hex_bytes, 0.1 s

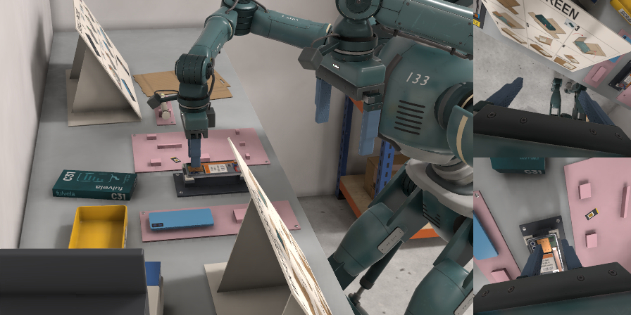R -78 728 1373, 0 100 1, -18 -1 98, 37. L 173 457 959, 0 100 0, -43 0 90, 110. Base. Camera 1570, 1 47 88, 100 -2 0

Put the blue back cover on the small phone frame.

83873A7F280080080063A800800800800800800000800800800
